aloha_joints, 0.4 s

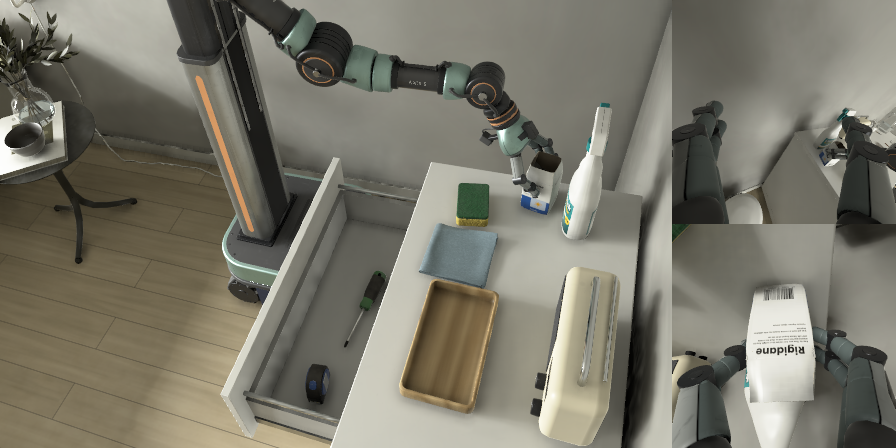R joints 37 -6 51 -16 -54 -69, 731 -214 272, 56 -13 -82, 23 97 0, 58, tips 0 -40 145, 12 35 146, -12 35 146. L joints 20 17 95 62 -45 69, 700 210 538, 84 -52 -17, -46 -83 32, 126, tips 0 75 145, 12 -74 147, -12 -74 147. Torso joints 799. Camera 751 -1170 1275, -30 57 -77, 94 33 -12
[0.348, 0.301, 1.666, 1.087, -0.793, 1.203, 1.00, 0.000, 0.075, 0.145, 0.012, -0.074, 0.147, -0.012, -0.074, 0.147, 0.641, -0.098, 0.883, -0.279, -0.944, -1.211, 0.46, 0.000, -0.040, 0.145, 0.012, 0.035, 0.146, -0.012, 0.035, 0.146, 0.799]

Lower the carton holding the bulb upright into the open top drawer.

[0.347, 0.302, 1.668, 1.086, -0.793, 1.205, 1.00, 0.000, 0.075, 0.145, 0.012, -0.074, 0.147, -0.012, -0.074, 0.147, 0.573, -0.098, 1.109, -0.243, -1.093, -1.285, 0.34, 0.000, -0.037, 0.145, 0.012, 0.031, 0.146, -0.012, 0.032, 0.146, 0.799]
